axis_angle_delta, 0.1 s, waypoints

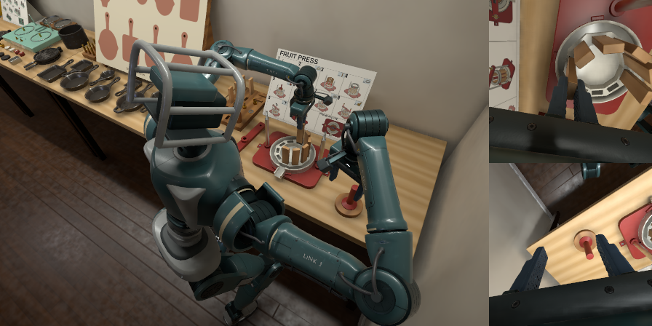R 288 -299 293, 1 1 -100, 0 100 1, 69. L 479 45 147, 1 1 -100, -94 -34 -1, 11. Base. Camera -122 -503 896, 33 55 -77, 80 -59 -8

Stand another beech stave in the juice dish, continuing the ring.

right position: 0.0 0.1 0.0
left position: 0.0 0.2 -1.4; gripper: 0.0
base: 0.0 0.0 0.0
